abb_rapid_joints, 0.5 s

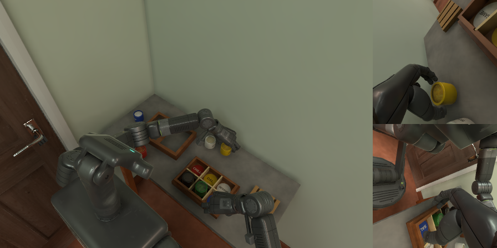R joints 38 53 -27 128 102 -89 -71, 314 -164 136, 24 18 -95, -58 81 0, 61, tips 15 8 124, 24 84 125, 6 85 126, -10 40 66, -22 39 60. L joints 65 13 -57 64 65 -59 -47, 632 11 49, 31 7 -95, -21 98 0, 61, tips 15 -9 124, 23 -85 126, 7 -85 126, -10 -40 66, -21 -39 60. Torso joints 257. Camera -45 -315 1072, 49 42 -76, 66 -75 1
T_ROB_R: MoveAbsJ [37.8,53.0,-27.3,128.2,102.0,-89.0,-71.4], vmax, fine, tool0;
T_ROB_R: g_MoveTo 61.4;
T_ROB_R: Set_thumb [14.8,8.2,124.3];
T_ROB_R: Set_index [23.9,84.4,125.4];
T_ROB_R: Set_middle [6.2,84.7,125.6];
T_ROB_R: Set_ring [-10.2,39.7,66.1];
T_ROB_R: Set_little [-21.6,38.8,59.5];
T_ROB_L: MoveAbsJ [65.3,13.3,-56.6,63.9,64.9,-59.0,-46.9], vmax, fine, tool0;
T_ROB_L: g_MoveTo 61.4;
T_ROB_L: Set_thumb [14.9,-8.7,124.4];
T_ROB_L: Set_index [23.4,-85.0,125.5];
T_ROB_L: Set_middle [6.7,-85.1,125.7];
T_ROB_L: Set_ring [-10.2,-40.1,66.3];
T_ROB_L: Set_little [-21.2,-38.9,59.6];
Set_torso [256.7];

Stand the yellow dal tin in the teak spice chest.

T_ROB_R: g_MoveTo 61.6;
T_ROB_R: Set_thumb [14.9,7.8,124.3];
T_ROB_R: Set_index [23.9,84.6,125.4];
T_ROB_R: Set_middle [6.2,84.9,125.6];
T_ROB_R: Set_ring [-10.2,39.8,66.1];
T_ROB_R: Set_little [-21.4,38.8,59.6];
T_ROB_L: MoveAbsJ [65.2,13.3,-56.6,63.9,64.9,-59.0,-46.9], vmax, fine, tool0;
T_ROB_L: g_MoveTo 50.0;
T_ROB_L: Set_thumb [14.9,-15.1,124.4];
T_ROB_L: Set_index [23.3,-78.7,125.6];
T_ROB_L: Set_middle [6.7,-77.6,125.7];
T_ROB_L: Set_ring [-10.3,-40.2,65.4];
T_ROB_L: Set_little [-21.6,-38.8,59.7];
